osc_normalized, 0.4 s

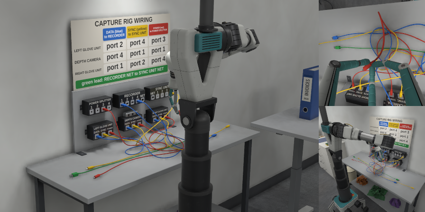R 393 -329 176, 12 -23 -97, 52 84 -14, 4, tips 0 -13 198, 2 5 196, -7 5 197. Base. Camera -1193 1428 843, 68 -69 -26, -71 -70 1

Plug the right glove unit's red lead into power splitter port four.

[0.244, 0.524, 0.141, 0.004, 0.012, 0.369, 0.84, 0.000, 0.000, 0.000, 0.000, 0.000, 0.000, 0.000, 0.000, 0.000, 0.000, 0.000, 0.000]
